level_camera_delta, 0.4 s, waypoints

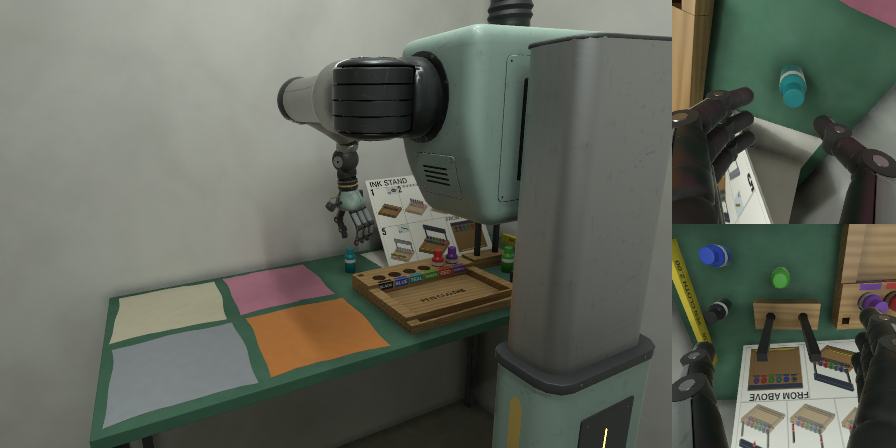R 480 270 1231, 0 100 0, -90 0 -44, 126, tips 0 -75 145, 23 74 147, 0 74 147, -23 74 147. L 39 372 1236, 7 100 6, -69 1 73, 55, tips 0 37 145, 23 -35 146, 0 -36 146, -23 -35 146. Base. Camera 490, -1 26 97, 100 3 0

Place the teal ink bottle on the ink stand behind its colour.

R500500500t500500500i500500500m500500500r500500500 L489567506501499501499t500500500i500500500m500500500r500500500 B500500500
